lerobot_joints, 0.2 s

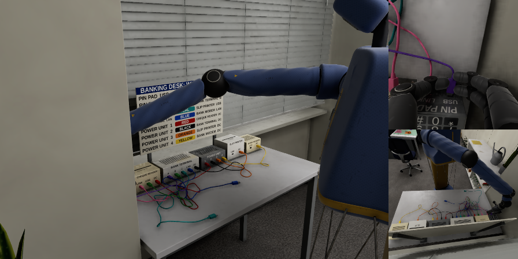R joints 93 -13 -139 39 -52 39 86, 985 136 30, 0 5 -100, 35 94 5, 7, tips 0 -19 160, 15 9 161, -15 12 162. Torso joints 734. Camera 119 1081 721, 44 -85 -29, -89 -45 -2
{"j1.pos": 92.7, "j2.pos": -12.7, "j3.pos": -138.9, "j4.pos": 39.4, "j5.pos": -52.3, "j6.pos": 39.2, "j7.pos": 85.6, "grip.pos": 5, "thumb_x.pos": 0.0, "thumb_y.pos": -19.2, "thumb_z.pos": 160.4, "index_x.pos": 15.2, "index_y.pos": 8.8, "index_z.pos": 161.1, "middle_x.pos": -15.2, "middle_y.pos": 12.0, "middle_z.pos": 162.0, "t1.pos": 733.7}

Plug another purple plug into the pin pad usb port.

{"j1.pos": 88.6, "j2.pos": -18.0, "j3.pos": -145.3, "j4.pos": 28.1, "j5.pos": -56.7, "j6.pos": 45.8, "j7.pos": 80.6, "grip.pos": 0, "thumb_x.pos": 0.0, "thumb_y.pos": 1.4, "thumb_z.pos": 148.4, "index_x.pos": 15.2, "index_y.pos": -4.6, "index_z.pos": 152.6, "middle_x.pos": -15.2, "middle_y.pos": 0.1, "middle_z.pos": 153.1, "t1.pos": 739.3}
